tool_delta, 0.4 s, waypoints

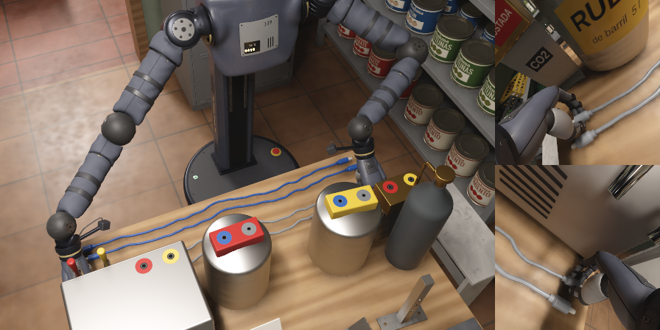R -415 1370 596, -3 100 -1, 39 0 -92, 10, tips 16 33 125, 27 58 125, 3 57 124, -10 40 59, -21 39 54. L 374 1370 924, 3 100 1, -39 0 92, 11, tips 15 -33 124, 25 -59 125, 9 -60 125, -10 -40 58, -21 -40 53. Base. Camera 2165, 1 80 60, 100 -1 0

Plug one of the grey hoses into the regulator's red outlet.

R501501503500500500490t503538481i494482492m503483491r500501499l500501498 L500500502500500500489t505462481i495517493m496519490r500499498l500499499 B500500500
